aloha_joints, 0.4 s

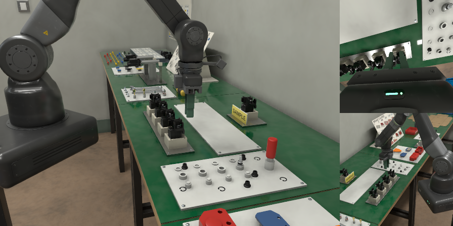R joints 45 40 100 0 40 6, 321 -352 103, 0 1 -100, -78 -63 0, 16. Torso joints 502. Base. Camera -393 -738 406, 79 50 -35, 54 -84 0
[0.785, 0.706, 1.741, 0.006, 0.700, 0.098, 0.15, 0.502, 0.000, 0.000, 0.000]

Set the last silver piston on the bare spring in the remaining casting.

[0.956, 0.817, 1.556, -0.002, 0.772, -0.068, 0.15, 0.502, 0.000, 0.000, 0.000]
